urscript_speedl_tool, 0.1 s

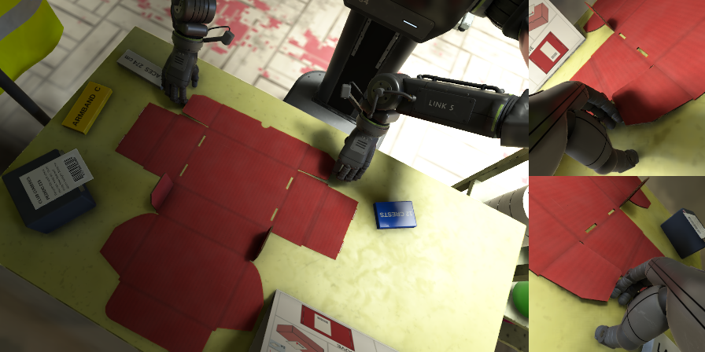R -123 716 467, 3 100 5, -43 5 -90, 35, tips 13 15 104, 18 63 105, 3 63 105, -10 64 102, -23 66 92. L 233 716 295, 2 100 4, 43 -5 90, 35, tips 13 -15 104, 17 -63 105, 3 -63 105, -10 -64 102, -23 -65 92. Base. Camera 730, 7 94 34, 100 -8 0

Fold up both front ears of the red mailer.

speedl(in_tool([0.009, -0.002, -0.040, 0.00, 0.00, 0.00]), a=5) # right
rq_move(144) # right
set_thumb([0.000, 0.000, 0.000]) # right
set_index([0.000, 0.000, 0.000]) # right
set_middle([0.000, 0.000, 0.000]) # right
set_ring([0.000, 0.000, 0.000]) # right
set_little([0.000, 0.000, 0.000]) # right
speedl(in_tool([0.008, 0.003, -0.037, 0.00, 0.00, 0.00]), a=5) # left
rq_move(144) # left
set_thumb([0.000, 0.000, 0.000]) # left
set_index([0.000, 0.000, 0.000]) # left
set_middle([0.000, 0.000, 0.000]) # left
set_ring([0.000, 0.000, 0.000]) # left
set_little([0.000, 0.000, 0.000]) # left
set_base([0.000, 0.000, 0.00])
